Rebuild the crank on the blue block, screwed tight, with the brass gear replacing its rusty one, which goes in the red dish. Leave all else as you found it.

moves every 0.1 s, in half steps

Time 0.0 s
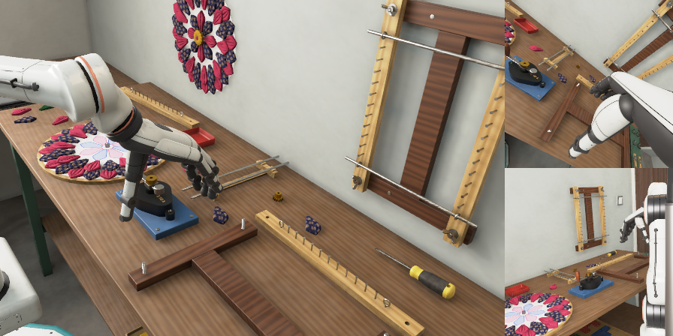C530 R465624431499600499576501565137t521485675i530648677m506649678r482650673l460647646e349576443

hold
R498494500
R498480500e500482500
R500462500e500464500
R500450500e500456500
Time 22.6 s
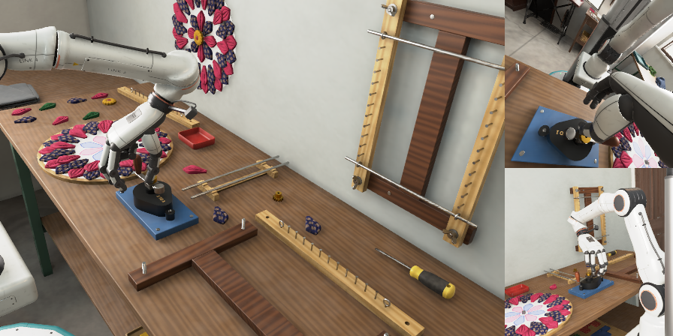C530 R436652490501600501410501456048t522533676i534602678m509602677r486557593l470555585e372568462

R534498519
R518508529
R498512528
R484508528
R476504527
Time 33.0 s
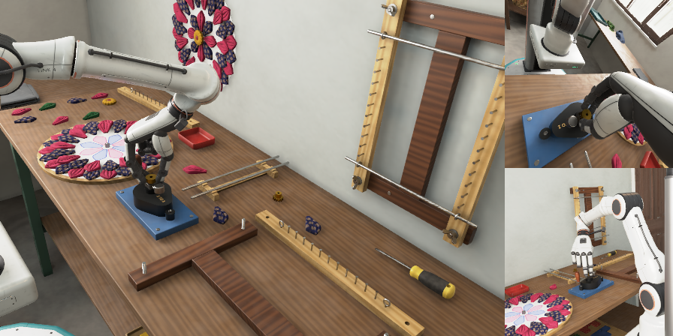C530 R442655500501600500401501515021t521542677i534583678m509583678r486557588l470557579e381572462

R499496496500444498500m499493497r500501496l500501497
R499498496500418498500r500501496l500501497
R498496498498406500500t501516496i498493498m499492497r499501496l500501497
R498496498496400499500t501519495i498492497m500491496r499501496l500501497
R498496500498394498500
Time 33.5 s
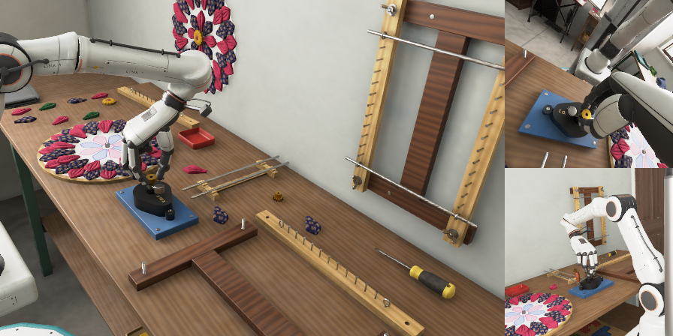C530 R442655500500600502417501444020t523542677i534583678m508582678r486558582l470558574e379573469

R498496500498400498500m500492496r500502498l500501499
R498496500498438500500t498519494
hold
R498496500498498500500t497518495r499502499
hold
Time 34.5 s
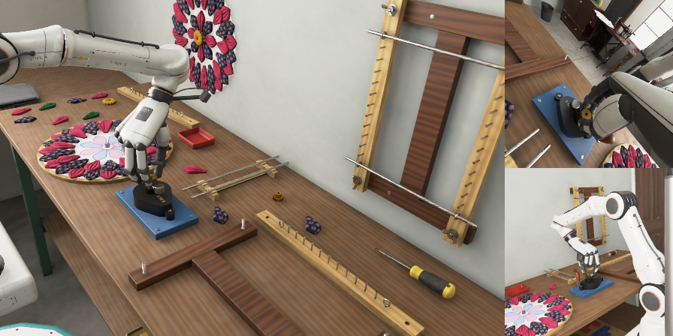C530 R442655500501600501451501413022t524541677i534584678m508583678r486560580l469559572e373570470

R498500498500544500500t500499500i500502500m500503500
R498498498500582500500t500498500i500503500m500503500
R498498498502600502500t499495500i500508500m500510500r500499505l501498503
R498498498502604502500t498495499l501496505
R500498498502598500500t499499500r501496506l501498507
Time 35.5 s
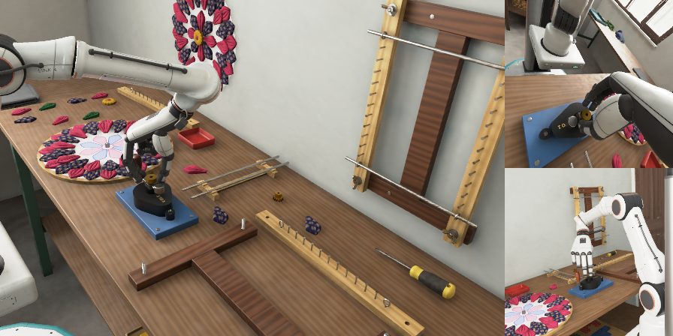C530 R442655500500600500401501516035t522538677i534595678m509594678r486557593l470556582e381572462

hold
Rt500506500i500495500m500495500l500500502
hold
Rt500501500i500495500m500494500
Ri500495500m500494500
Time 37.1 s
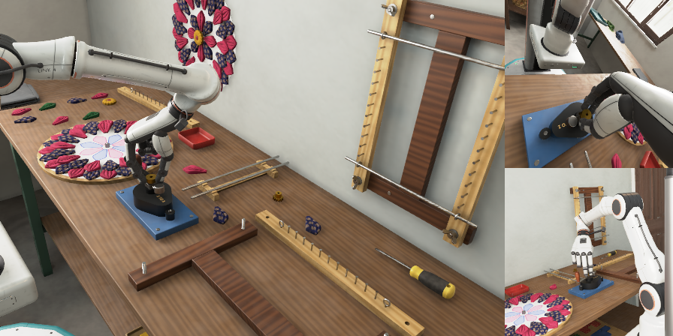C530 R442655500501600500401501515020t522542676i533582678m509584678r486557588l470557579e381572462

R498496498500444498500r500501496l500501497
R499496496498416498500r500501496l500500497
R498496498498404498500r499501496l500501497
R498496498498400500500
R498496498498396500500r499501497l500501498
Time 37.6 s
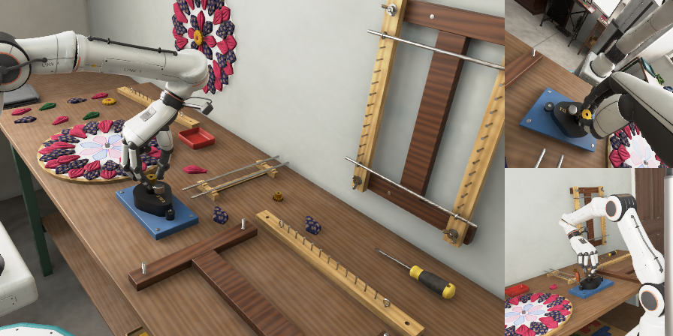C530 R442655500500600502423501437020t522542677i533582677m509583678r486558582l469559574e379573469

R500496500498400498500
R498496500496436497500i499492498r500502498
hold
R498496500
hold
hold
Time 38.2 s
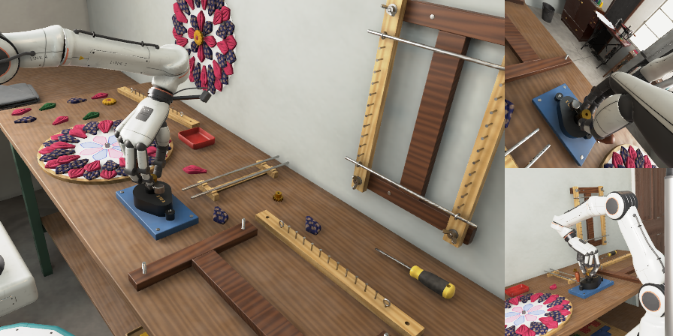C530 R443654500500600500452501412020t523542677i534582678m509583678r486560580l469559573e373570470

R498498500t500510498i499496499m499495498
R498502498502502500500t500499500i499500500m500499500
Ri500501500m500501500
R498500500500510500500t500499500i500502500m500502500
R498500500500544500500t500499500i500502500m500502500
R498498498500582500500t500498500i500503500m500503500
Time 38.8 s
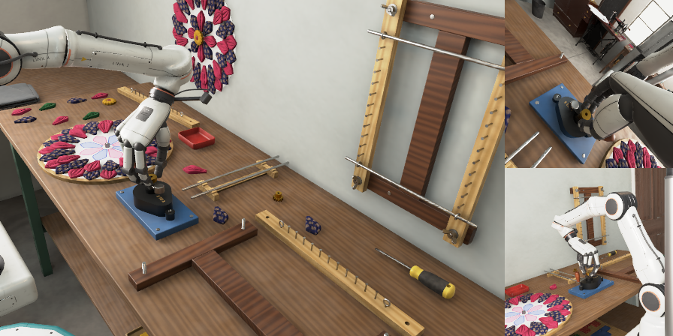C530 R442655500501600501445501416024t523540677i534585678m509586679r486560580l469559573e375571470

R498498498500600502500t499494500i500511500m500509500r500500504l500499502
R498498498502602502500t499496500i500510500r500498505l501497507
R498498498502598500500t499500500i500506500r500496506l500499506
R500498500502592500500t499503500r500498508l500499503
R500496502502570500500l500500502
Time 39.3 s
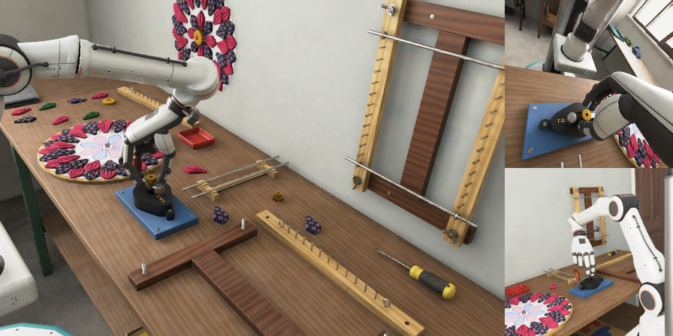C530 R442655500501600499400501500037t522537677i534595678m509595679r486556588l469557579e382573464

R500496500504536501500r500501505l501500502
R498496498r500500503l501500502
Rl500500502
Rl500500502
Rt500506500i500494500m500494500r500500501l501499503
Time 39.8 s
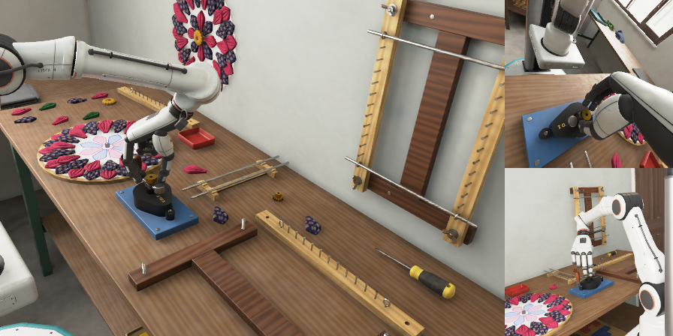C530 R442655500501600500401501515036t521538677i534595678m509595679r486557593l469557582e381572462

hold
Rt500506500i500493500m500493500
Rt500500499i500494499m500493499
Ri500494499m500493499
Ri500494500m500499500
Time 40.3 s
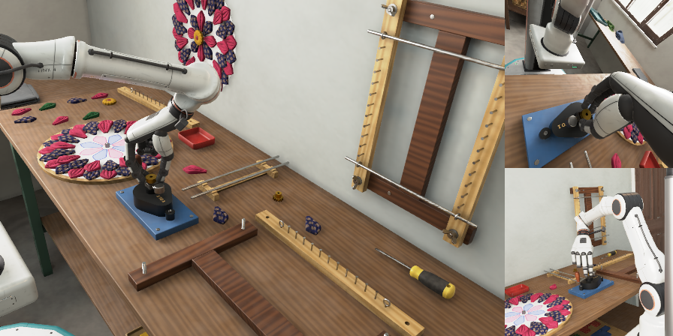C530 R442655500500600500401500515023t521540676i534585678m509584678r486557594l470556584e381572462

Rt500505499i499499500m500498499
Rt501513498i499498499m499496498r500501497l500500497
Rt501516497i498496498m499494497r500500496l501500496
Rt502514497i499495498r500500496
Rt502515496i499493498m500492497r500500496l501501496
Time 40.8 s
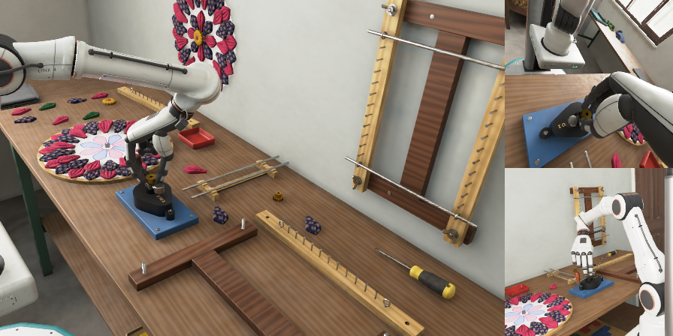C530 R442655500501600500401501515020t521543677i534585678m508584678r486557590l470556581e381572462

Rt501513497m500493498r500500496
R496498497500480500500r500500496l500501497
R496498497500444498500m500493497r500501496l500501497
R496498497498418498500t501515496r500501496l500501497
R499498496498404500500t501517495m500493497r499501496l500501497
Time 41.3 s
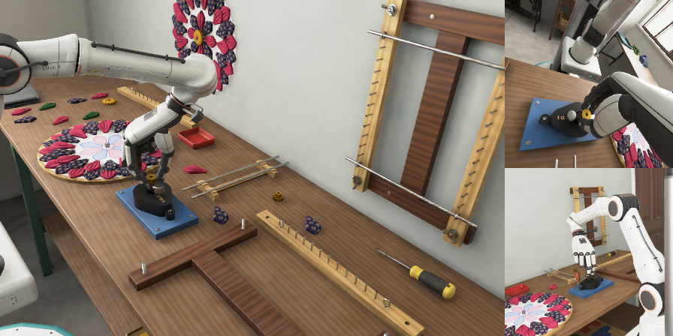C530 R442655500501600501402502479020t522542677i534583678m509583678r486558584l470558575e381573466

R499498496498398500500t501520494i498493497m500492496r499501497l500501497
R498496498498396500500r499502498l500501498
R498496498496402497500r500502498
R498496500496438499500r500502499
R498496498498476500500
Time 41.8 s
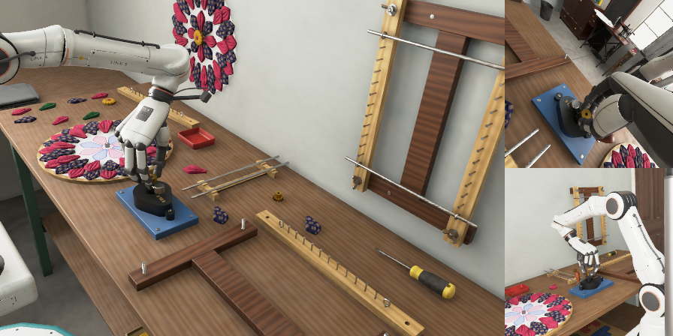C530 R443654500500600501452501412019t524543677i533584677m509583677r486560580l469559572e373570470

R498496498
Rt498519495r499501499
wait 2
R498500498t499510498i499496499m500496499
R498502498500504500500t500500499i500500501m500499500r501500500
Rt500499500i500501500m500501500
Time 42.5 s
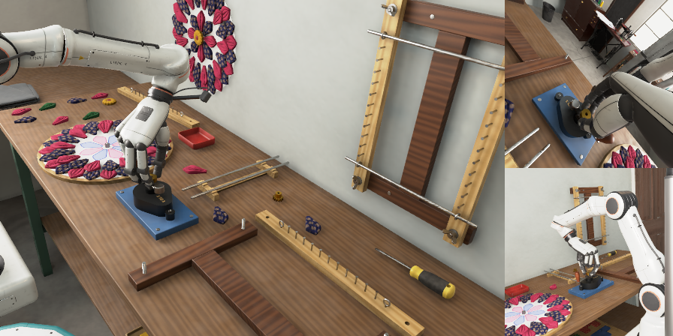C530 R442654500500600501452501412021t523542677i534585678m509583678r486561580l469559572e373570470

R498502498500510500500t500499500i500502500m500502500
R498500498500544500500t500499500i500502499m500503500r499500500
R498498498500582500500t500498500i500503500m500503500
R499498496500600500500t500495500i500507500m500509500r500499502l500498504
R498498498500604500500t499495499r500497509
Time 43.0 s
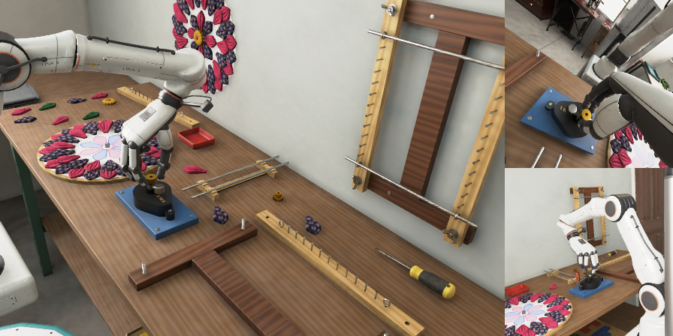C530 R442655500501600500415501448031t523538677i534590678m509589678r486560581l469558573e380573469

R500496500502600500500t499498499i500505500r500498508l501497505
R500496500502594500500t499502500m500502500r500499504l501499506
R500496500504570501500t499503500r500500503l501499505
R500498498504534501500r500500503l501500505
R498498498r500500503
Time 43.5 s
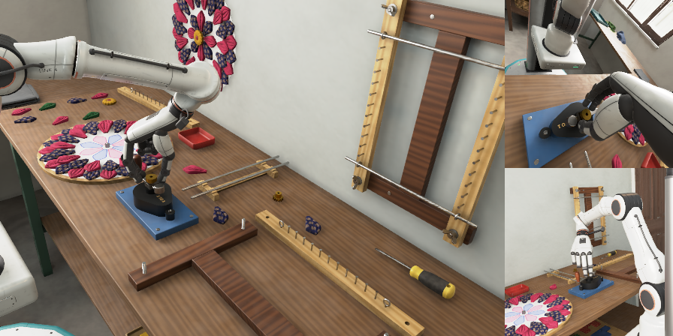C530 R442655500501600499401501515036t522538676i534595678m509595678r486558590l470556582e381572462

Rr500500503l500500502
Rl500500501
Rt500504500i500496500m500495500r500500502
hold
Rt500504500i500496500m500495500
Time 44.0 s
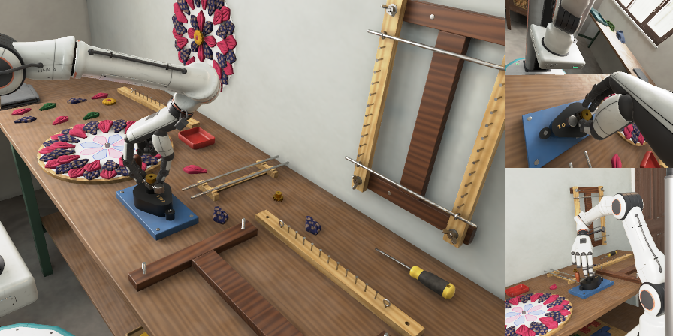C530 R442655500501600500401501515030t522540676i534592678m509591678r486557594l470556584e381572462

Rt500499500i500496500m500495500
Ri500496500m500495500
R498498500i500495500m500495500
Ri500495500m500495500
Ri500495500m500500499
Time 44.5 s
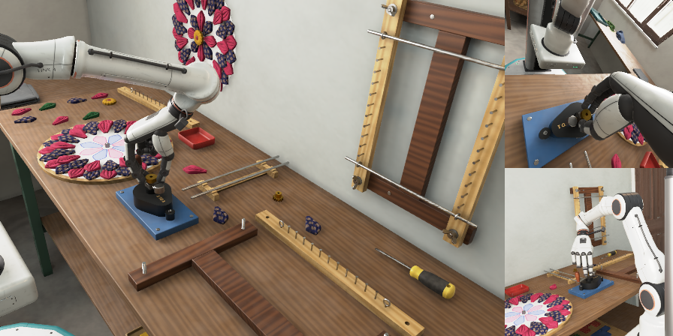C530 R442655500501600500401501515025t521539677i534585678m509584679r486557594l470556584e381572462

Ri500495500
Rt500505499i499499499m500496498
Rt501511498i499496498m499493498r500500496l501500497
Rt501514497i499494498m499492498l501501496
Ri499494498r500500496
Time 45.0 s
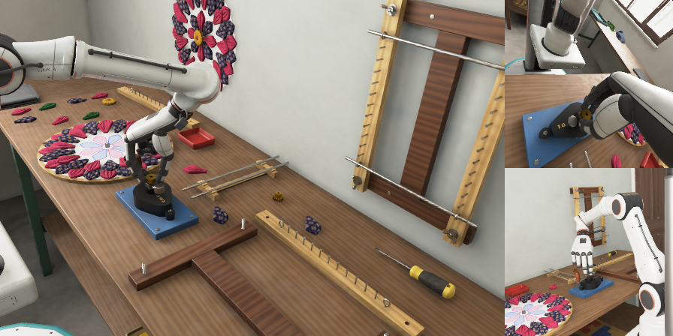C530 R442655500501600500401501515021t522541676i534583678m509583678r486557590l470556581e381572462

Ri499494498m500492497r500500496l501501496
R498498498500480500500r500500496
R499498496500444500500r500501496l500501497
R499498496500420498500t500514497i499494498r500501496l500501497
R499496496498406498500t500516496i498493498m500492497r499501496l500501497
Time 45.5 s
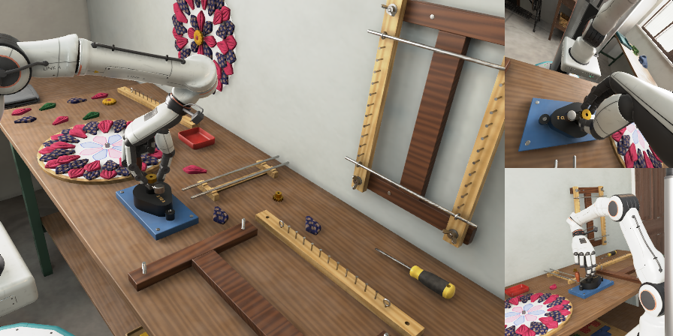C530 R442655500501600502404502471021t522541677i534582678m509583678r486558584l470558576e381573466

R500496498498398498500t501519495i498492497m499490496r499501496l500501497
R500496498496396499500l500501497
R500496500496402499500r500502498l500501498
R500496500498438500500t500519495m500491496r500502498
R498496500498478498500
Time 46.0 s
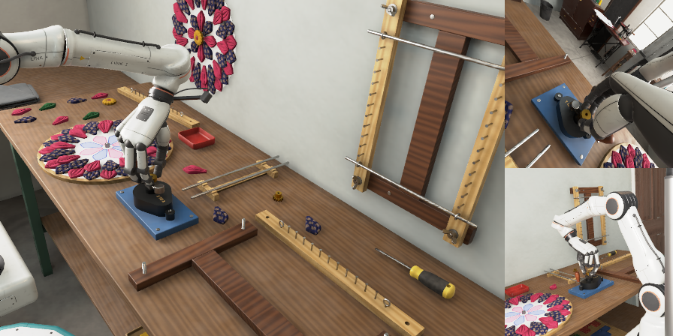C530 R443654500499600501451501413020t523541677i533583678m508582678r486560580l469559573e373570470

hold
hold
R498496498500500500500
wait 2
R498500500t499514496i499494498m500493497
R498502500500502500500t499505499i500498499m500498499
Rt500499500i500501500m500501500
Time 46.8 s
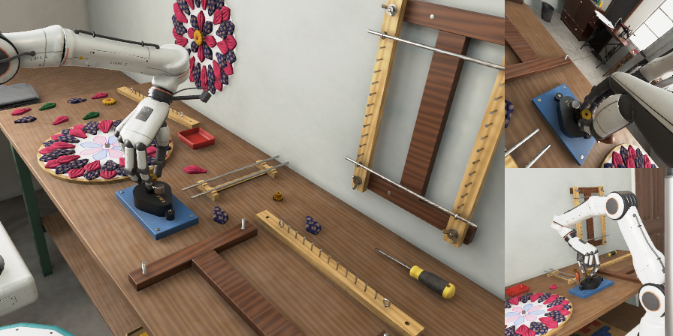C530 R442654500500600501451501413022t523541677i534584678m509583678r486560580l469560572e373570470

R498502498500510500500t500499500i500501500m500501500
R498500498500544500500t500498500i500502500m500501500
R498498498500582500500t500498500i500502500m500502500
R498498498500600500500t500495500i500507500m500507500r500499502l500499502
R498498498502602500500t499497500i500508500m500511500r500496504l500500504
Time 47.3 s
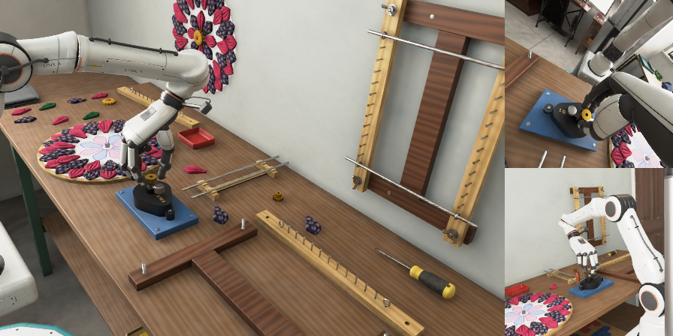C530 R442655500501600499410501457033t522536677i534590678m509589678r486559581l469559574e380573469

R498498500502600500500t499500500m500508500r500498508l501497507
R500498500502592502500t499503500i500503500m500503500r500499506l501499504
R500498500504570501500r500500504l501498506
R500496498504534499500r500500503l501498504
R498496500r500500503l501498504
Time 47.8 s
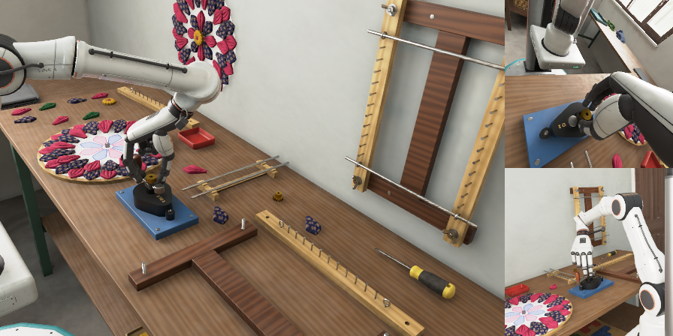C530 R442655500501600499401501515035t522538677i534594678m509595678r486557590l470555582e381572462

R498498500502500500500r500500503l500500502
Rr500500503l500500502
Rr500500503
Rt500506500i500496500m500495500
hold
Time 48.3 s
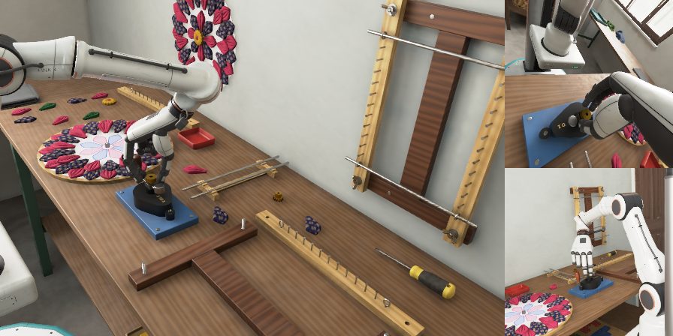C530 R442655500501600500401501515030t522541677i534592678m509592678r486557594l470555585e381572462

Rt500505500i500496500m500495500
Rt500500499i500496501m500495500
Rt500499500i500496501m500495500
Ri500494500m500495500
Ri500493499m500499500
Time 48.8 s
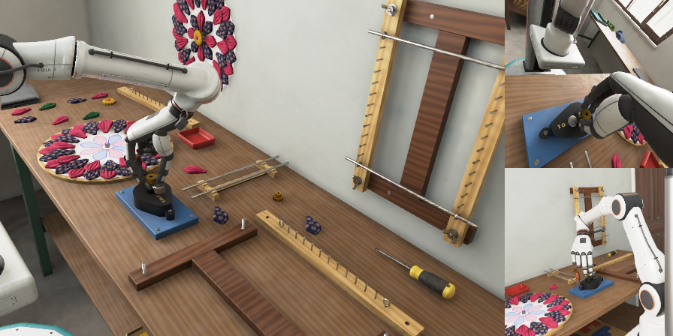C530 R442655500501600500401501515023t521541677i534585679m509585679r486557594l470555585e381572462

Ri500493499
Rt500507499i499497499m500497499r500500499l501500499
Rt501513497i498496498m500493497r500500496l501501497
Rt501516496i498494498m500492497l501501496
Rt501514496r500500496l501501496
Ri499493498r500500496l501501496
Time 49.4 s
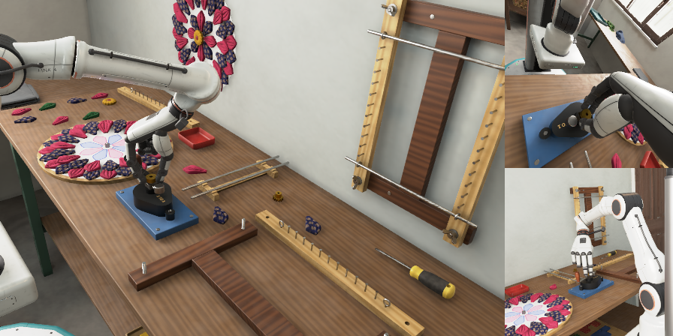C530 R442655500501600500401501515020t521543677i534583678m509584678r486557590l470556581e381572462

Rr500500496
R498498498500480500500t501514496r500501496l500501497
R497498495500444498500r500501496l500500497
R497496495500418498500t501516496m499492497r499501496l500501497
R499496496498406500500t502518495i498492497m499491496r499501496l500501497
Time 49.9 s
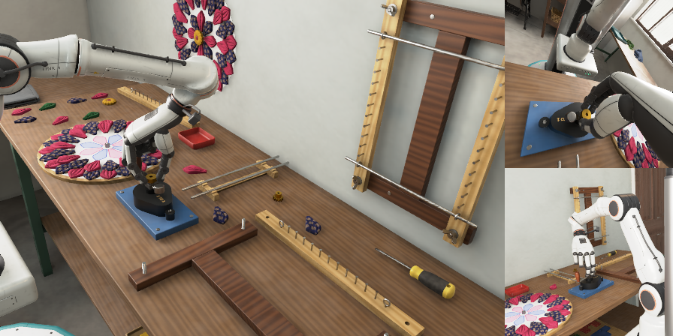C530 R442655500501600501402501479020t521542677i534583678m509584678r486558583l470558575e381573466

R498496498498400500500t502520494l500501497
R500496498498396498500r500502498l500501498
R500496498498402498500
R498496500498438500500
R498496500498478500500r499502499
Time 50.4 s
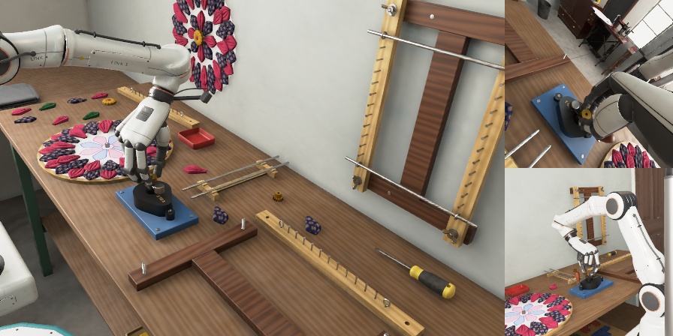C530 R443654500500600501451501413019t523543677i534583678m508583678r486560580l469559572e373570470

hold
hold
R498498498t500510498i499496499m500496499
R498502498500502500500t500499500i500499500m500499500r500499500
R498502498500504500500i500501500m500501500
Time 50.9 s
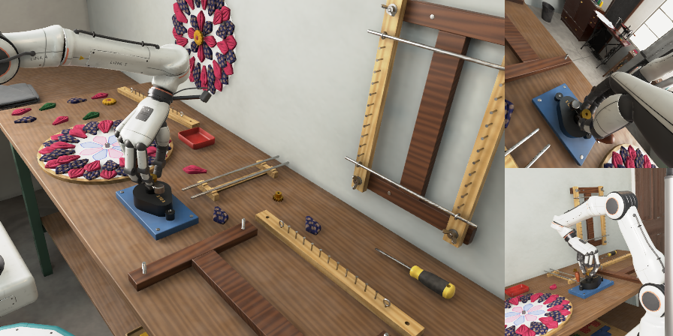C530 R443654500500600501451501413021t523541677i534583678m508584678r486560580l469559572e373570470

R498502498500510500500t500499500i500502500m500502500
R498500498500544500500t500499500i500503500m500503500
R498498498500582500500t500498500i500503500m500503500
R498498498500600500500t500494500i500510500m500509500r500499505l501498504
R498498500502602500500t499495499i500508500l500498504
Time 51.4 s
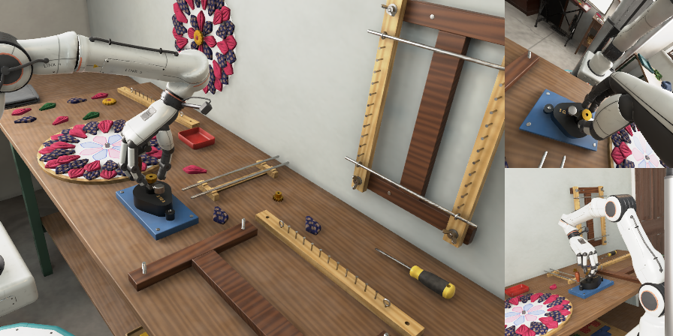C530 R442655500501600499410501457035t522536677i534592678m509592678r486559583l469558575e380573469

R498498500502598500500t499498500r501496506l501497508
R498498500502592502500t499502500r500498508l500499505
R500498500504570501500t500504500l500500504
R500496500504536501500t500503500r500501505l501500502
R498496500l501499503
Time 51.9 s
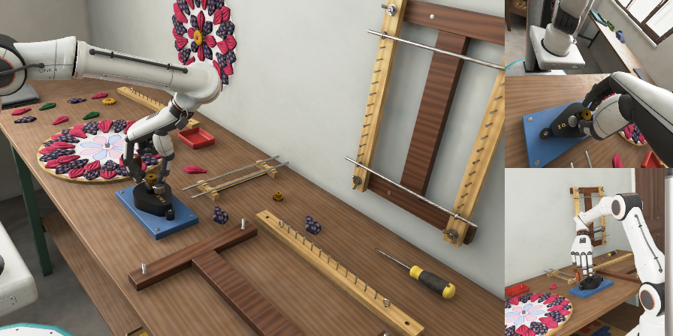C530 R442655500500600499401500516035t522538677i534594678m509594678r486557592l469556582e382572463

Rr500500502l501500502
Rl501500502
Rt500505500i500494500m500495500
hold
R498498498t500501500i500494500m500495500
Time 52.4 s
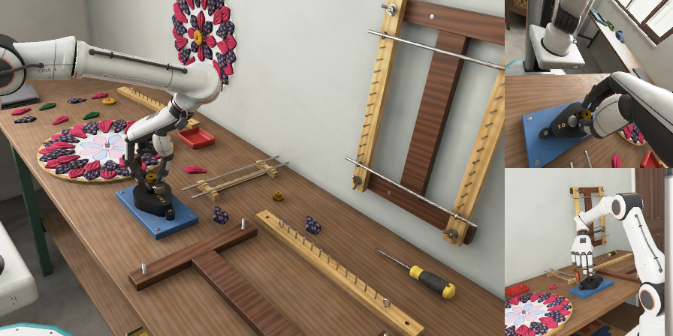C530 R442655500500600500401500515028t522541677i534589678m508590678r486557594l470556584e381572462

Ri500494500m500495500
Ri500494500m500495500
Ri500494500m500495500
Ri500498500m500494500
Rt500505499i499497499m500498499
Rt501513497i498494497m500496497r500501497l500500498
Rt501519495i498491497m500494496r500500496l500500496
